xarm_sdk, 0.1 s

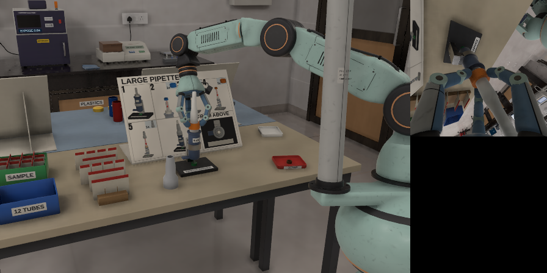R 306 502 155, -45 -11 -89, -86 -21 46, 34, tips 0 -23 146, 22 12 146, -22 13 146. Base. Camera -902 532 555, 94 -5 -35, -5 -100 1
arm.set_servo_cartesian([305.7, 502.3, 155.3, 152.5, 0.3, -76.2])
arm.set_gripper_position(201)
arm.move_thumb(0.0, -23.2, 145.9)
arm.move_index(22.0, 12.5, 145.8)
arm.move_middle(-22.4, 12.9, 146.3)
base.move(0.0, 0.0, 0.0)

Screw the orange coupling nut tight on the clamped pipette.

arm.set_servo_cartesian([306.5, 498.7, 155.3, 152.5, 0.3, -96.7])
arm.set_gripper_position(113)
arm.move_thumb(0.0, -17.4, 144.0)
arm.move_index(13.0, 8.5, 142.8)
arm.move_middle(-11.5, 6.9, 142.3)
base.move(-0.1, 0.0, 0.0)
